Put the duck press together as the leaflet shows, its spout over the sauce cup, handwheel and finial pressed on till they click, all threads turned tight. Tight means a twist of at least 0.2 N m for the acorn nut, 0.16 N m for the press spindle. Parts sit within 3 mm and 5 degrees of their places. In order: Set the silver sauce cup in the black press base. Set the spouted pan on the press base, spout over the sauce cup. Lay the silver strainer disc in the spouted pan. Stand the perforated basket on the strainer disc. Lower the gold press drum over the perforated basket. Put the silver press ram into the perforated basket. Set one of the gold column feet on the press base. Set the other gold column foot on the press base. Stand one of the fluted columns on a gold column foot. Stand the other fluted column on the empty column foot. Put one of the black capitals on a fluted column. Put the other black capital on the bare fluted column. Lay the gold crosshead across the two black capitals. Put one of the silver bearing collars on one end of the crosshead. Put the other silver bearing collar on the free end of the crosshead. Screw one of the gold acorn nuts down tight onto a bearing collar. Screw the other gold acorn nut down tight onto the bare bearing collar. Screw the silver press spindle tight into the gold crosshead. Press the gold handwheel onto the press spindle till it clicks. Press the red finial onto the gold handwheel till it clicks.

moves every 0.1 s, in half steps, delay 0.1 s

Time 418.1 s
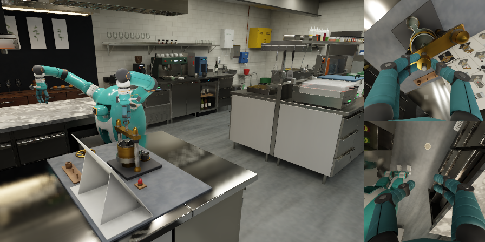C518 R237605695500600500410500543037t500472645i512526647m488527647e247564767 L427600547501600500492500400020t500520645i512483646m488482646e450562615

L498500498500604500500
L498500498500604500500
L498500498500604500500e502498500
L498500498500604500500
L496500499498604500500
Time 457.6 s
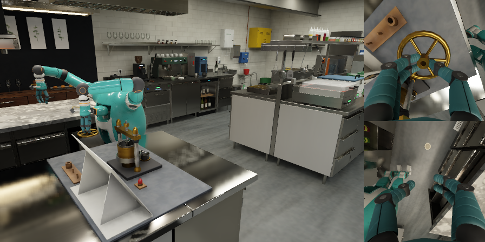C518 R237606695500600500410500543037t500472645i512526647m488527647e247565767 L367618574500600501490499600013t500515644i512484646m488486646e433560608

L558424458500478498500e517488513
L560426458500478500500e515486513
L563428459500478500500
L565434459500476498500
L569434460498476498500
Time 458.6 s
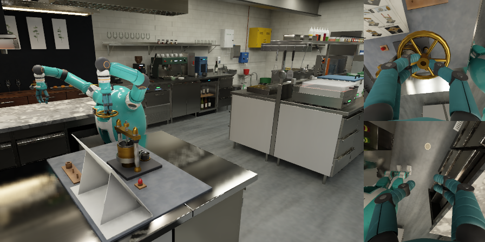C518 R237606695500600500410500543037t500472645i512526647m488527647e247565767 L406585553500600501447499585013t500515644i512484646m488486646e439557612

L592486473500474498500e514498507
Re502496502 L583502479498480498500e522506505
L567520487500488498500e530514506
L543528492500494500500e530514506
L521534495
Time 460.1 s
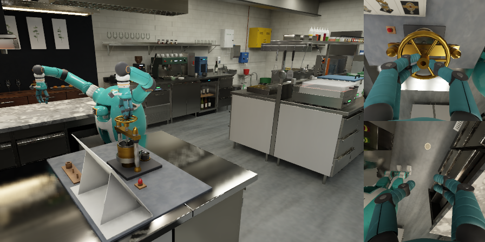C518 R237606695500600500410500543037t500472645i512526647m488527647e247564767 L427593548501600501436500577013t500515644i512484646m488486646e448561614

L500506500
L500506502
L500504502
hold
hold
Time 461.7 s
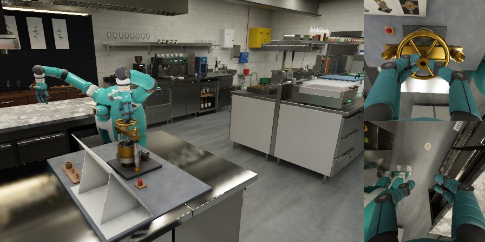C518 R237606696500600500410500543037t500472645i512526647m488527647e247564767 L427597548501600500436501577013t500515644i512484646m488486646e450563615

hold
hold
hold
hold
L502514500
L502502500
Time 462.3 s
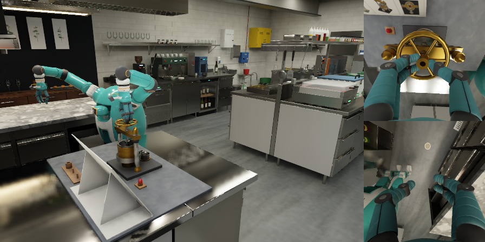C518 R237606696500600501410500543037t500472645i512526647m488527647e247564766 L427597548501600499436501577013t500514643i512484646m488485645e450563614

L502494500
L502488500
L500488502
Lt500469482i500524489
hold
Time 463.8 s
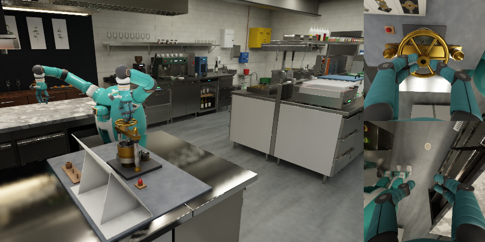C518 R237606695500600500410500543037t500472645i512526647m488527647e247564767 L427593548501600501436500577026t500522644i512478646m488479646e448561614

L489484513498456500500i500499500
L484492522500444500500e511494514
L479492527498440502500e515492513
L476492532498438502500e520496516
L474498532500438500500e517502511
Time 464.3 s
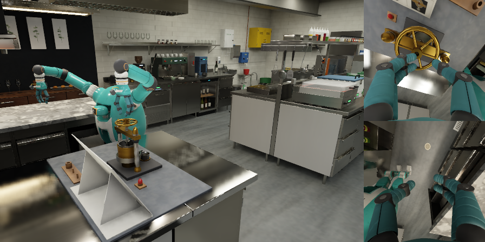C518 R237606695500600500410500543037t500472645i512526647m488527647e247564767 L423589553500600499409500541031t500524645i512476646m488476646e451560617

L473494533498438500500e518500515
L473498533498438500500
L474500532498436500500
L476500530498436500500
L478502530498438500500
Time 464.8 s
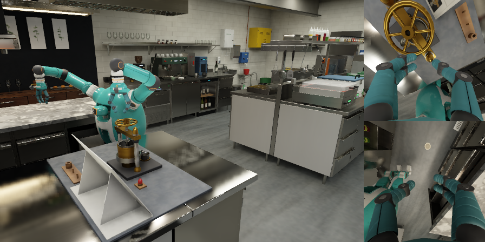C518 R237606695500600500410500543037t500472645i512526647m488527647e247564767 L416588562502600497401501483031t500524645i512476646m488476646e455560620

L478504530500438500500
L479504527500436500500
L479506525498436500500e503496505
L481508525498438500500e501492506
L482508522500438500500
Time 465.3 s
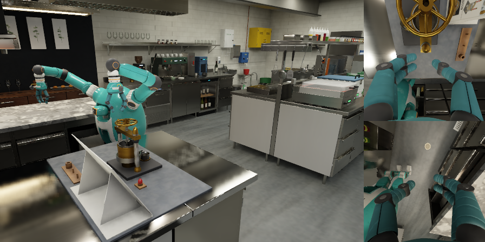C518 R237606695500600500410500543037t500472645i512526647m488527647e247564767 L410589570504600496427500431031t500524645i512476646m488476646e456559621

L482512520500436500500
L484512518500436500500
L487514517500436498500
L489516517500436498500
L489518515500436500500
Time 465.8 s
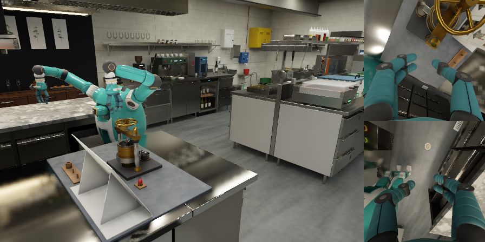C518 R237606695500600500410500543037t500472645i512526647m488527647e247564767 L406593575507600498478500402031t500524645i512476646m488476646e456559621

L490518512500438500500e497492503
L492520510502438500500e497492503
L492520508502436498500
L495524505500436498500
L497524505500438500500
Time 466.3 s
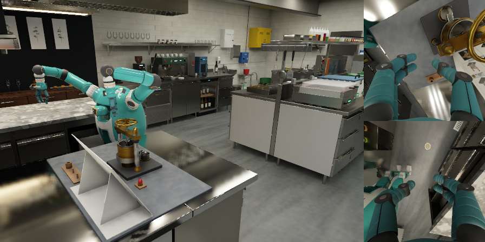C518 R237606696500600500410500543037t500472645i512526647m488527647e247564767 L403598578508600503537500407031t500524645i512476646m488476646e455558621

L499526504502438500500
L498528502502436500500
L500530500502438500500
L500532500502442500500
L498532502500450500500
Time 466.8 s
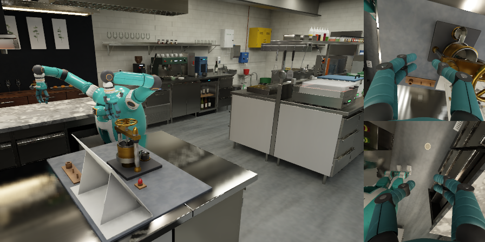C518 R237606695500600500410500543037t500472645i512526647m488527647e247564767 L403606579506599508582500443031t500524645i512476646m488476646e457561620

L497528507500462500500
L492524512500480500500
L489522515
L492514510
hold
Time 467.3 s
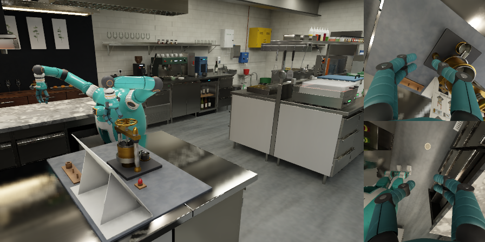C518 R237606696500600500410500543037t500472645i512526647m488527647e247564767 L401613581504599509593499463031t500524645i512476646m488476646e458562620

hold
hold
B498500498
B492499492
B483498483
B473496473
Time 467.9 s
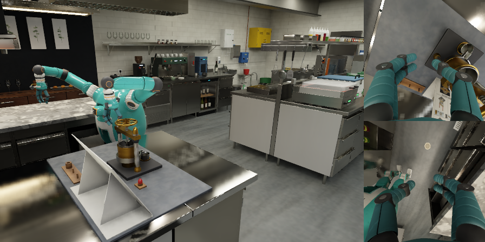C518 R237606699500600501410500544037t500472645i512526647m488527647e250564773 L400613582504599510592500461031t500524645i512476646m488476646e457563621

B464496464
B456495456
B450495449
B444495443
B439495439
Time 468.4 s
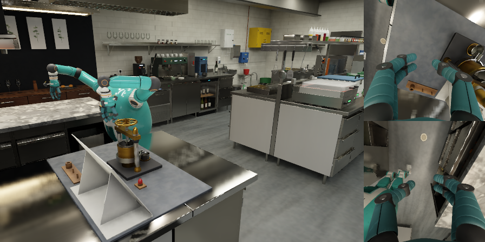C518 R248606739500600500419500558037t500472645i512526647m488527647e274564813 L390613599506599509585500447031t500524645i512476646m488476646e453562628

B435494435
B433494432
B431494430
B431495430
B432495431
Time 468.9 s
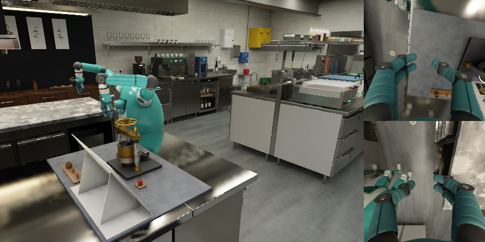C518 R279606799500600500436500577037t500472645i512526647m488527647e323564864 L380613627508599507569499427031t500524645i512476646m488476646e448562640

B434495433
B438495437
B443495442
B449495448
B455495454
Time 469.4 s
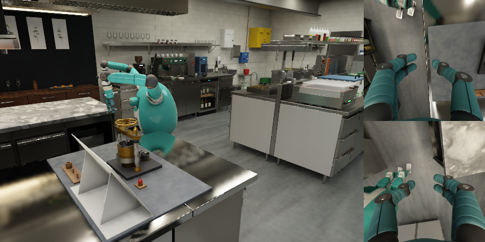C518 R321606846500600500456500590037t500472645i512526647m488527647e377564898 L379613655509599505550499413031t500524645i512476646m488476646e447562650

B463495462
B471496470
B480498479
B489499489
B494500495
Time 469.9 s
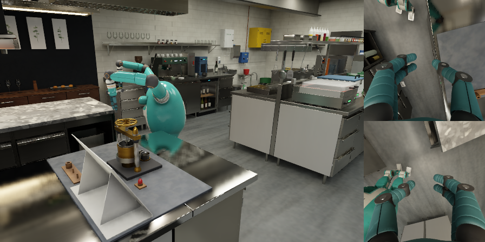C518 R345606865500600500467500594037t500472645i512526647m488527647e403564908 L380613668510599504539499408031t500524645i512476646m488476646e447562655

B490503490
B479507477
B466511464
B454514454
B447517446
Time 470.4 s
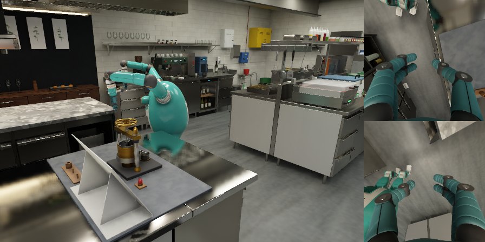C518 R362606871501600500475500597037t500472645i512526647m488527647e429564910 L381613673510599503531500405031t500524645i512476646m488476646e449562654

B442519441
B440521438
B441521438
B444520440
B449518446
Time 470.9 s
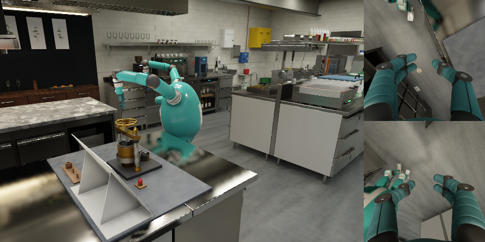C518 R417606882500600500497500600037t500472645i512526647m488527647e491564904 L391613684510599501509500400031t500524645i512476646m488476646e451562650

B456515455
B466511465
B478507476
B490503489
hold
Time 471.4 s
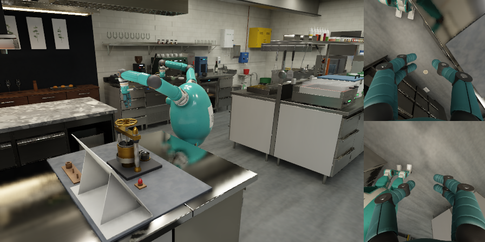C518 R451605881500600500511500599037t500472645i512526647m488527647e521564896 L398613689510599499495500400031t500524645i512476646m488476646e452562648

hold
hold
hold
hold
L500500500
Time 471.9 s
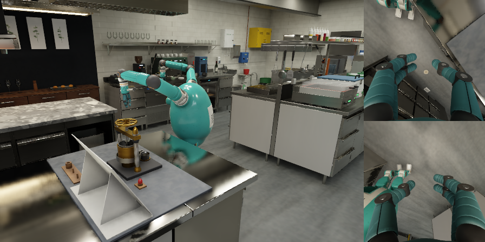C518 R450605882500600500511500599037t500472645i512526647m488527647e520564896 L397613689510599499495500400031t500524645i512476646m488476646e452563648

hold
hold
hold
hold
B498502500
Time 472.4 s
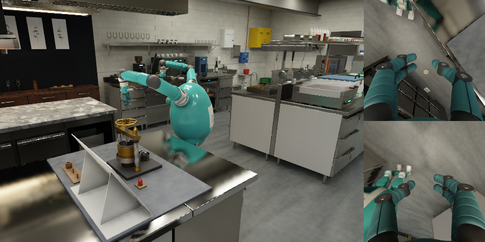C518 R450606882500600500511500599037t500472645i512526647m488527647e521564896 L397613689510599499495500400031t500524645i512476646m488476646e452562648

B495505500
B491509499
B486513499
B482517499
B478520499
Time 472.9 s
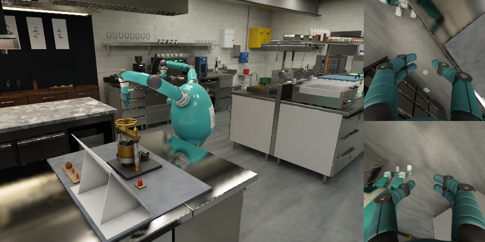C518 R453606876501600500511500599037t500472645i512526647m488527647e525564889 L400613684510599499495500400031t500524645i512476646m488476646e456562641

B475523498
B472527498
B469530498
B466532498
B463534498
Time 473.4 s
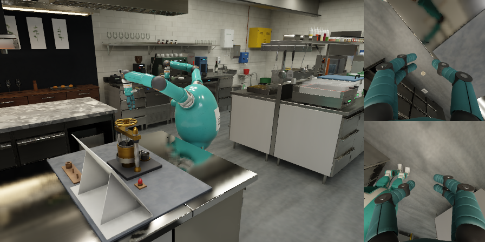C518 R465606859501600500512500599037t500472645i512526647m488527647e537564870 L410613667510599499495500400031t500524645i512476646m488476646e466562623

B462536498
B461537497
B460538497
B459539498
B459538498
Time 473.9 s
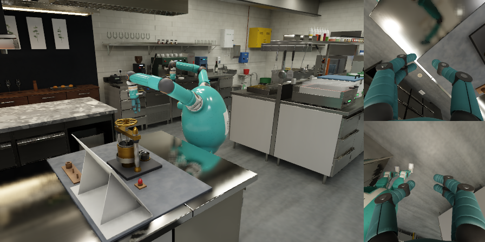C518 R481606834500600500513500599037t500472645i512526647m488527647e553564844 L424613643510599499494500400031t500524645i512476646m488476646e480562598

B460538497
B461537497
B462536498
B464534498
B466532498
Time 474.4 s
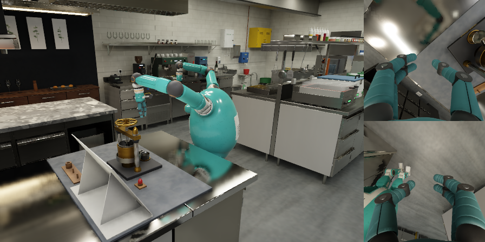C518 R496606809500600500513500599037t500472645i512526647m488527647e569564819 L438613618510599499493500400031t500524645i512476646m488476646e493562573

B468529498
B471527498
B475524498
B479520499
B483516499
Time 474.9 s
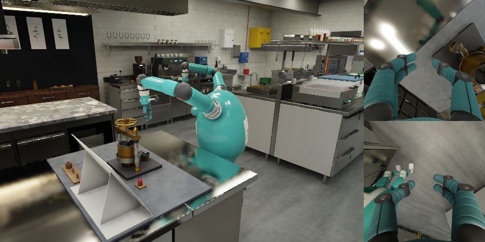C518 R509605789500600500514500599037t500472645i512526647m488527647e579564801 L449613599510599499492500400031t500524645i512476646m488476646e503562556

B486513499
B490509499
B495505500
hold
hold
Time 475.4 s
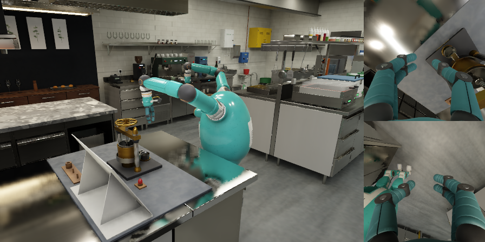C518 R512605784500600500514500599037t500472645i512526647m488527647e583564796 L452613593510599499492500400031t500524645i512476646m488476646e505562550

hold
hold
hold
hold
hold
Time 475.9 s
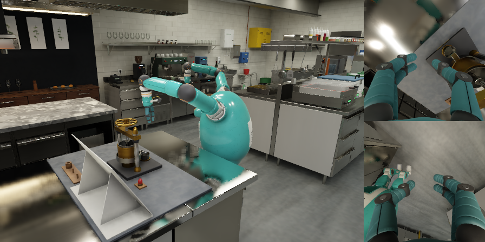C518 R512605784500600500514500599037t500472645i512526647m488527647e583564796 L451613594510599499492500400031t500524645i512476646m488476646e505562551

B500500501
B505496509
B515488526
B524481543
B530477553
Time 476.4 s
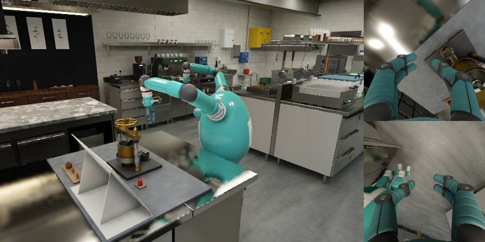C518 R500605785500600501507499600037t500472645i512526647m488527647e569564802 L453613591510599500499500400031t500524645i512476646m488476646e510562552

B531477553
B525480545
B515488528
hold
hold
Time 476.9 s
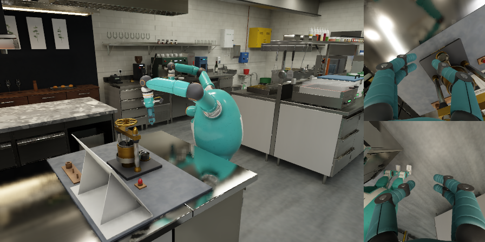C518 R475606787501600500494500600037t500472645i512526647m488527647e543564812 L455613589510599501512499401031t500524645i512476646m488476646e517563557

hold
hold
hold
hold
hold
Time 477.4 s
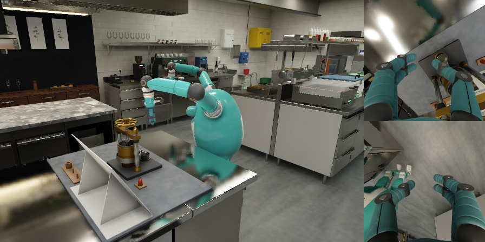C518 R476606787501600500494500600037t500472645i512526647m488527647e543564812 L455613588510599501512500401031t500524645i512476646m488476646e517562556

hold
hold
hold
L498492484500496500500
L498482464500490502500
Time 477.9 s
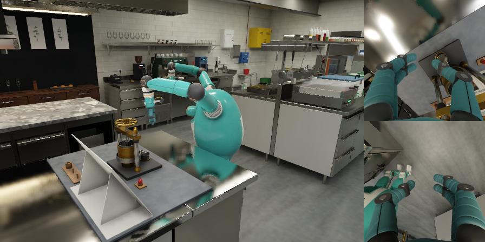C518 R476606787500600500494500600037t500472645i512526647m488527647e543564812 L455613588510599501512500401031t500524645i512476646m488476646e517563556

L498468443499486504500
L496458427499486504500
L494452417499484504500
L492452412499484504500
L494456407498482502500
